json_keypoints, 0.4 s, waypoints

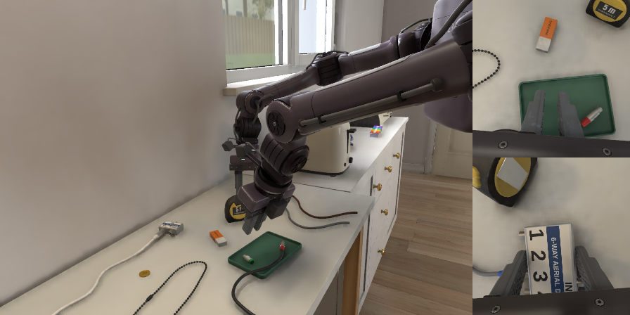R 591 -126 25, 0 34 -94, 87 -47 -17, 56. L 542 172 81, 34 -32 -88, -69 -73 0, 15. Base. Camera 457 796 422, 17 -94 -29, -99 -16 -5
{"right": {"points": [591.6, -166.2, 137.6, 558.3, -107.9, 31.1, 624.6, -143.6, 18.2]}, "left": {"points": [500.3, 211.2, 187.1, 529.6, 159.7, 81.3, 553.4, 184.9, 81.3]}, "base": [0.0, 0.0, 0.000]}

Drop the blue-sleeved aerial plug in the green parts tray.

{"right": {"points": [591.5, -166.1, 135.7, 562.0, -109.9, 28.5, 619.7, -141.0, 17.0]}, "left": {"points": [481.8, 62.2, 191.7, 517.3, 15.2, 85.8, 537.2, 42.8, 85.7]}}
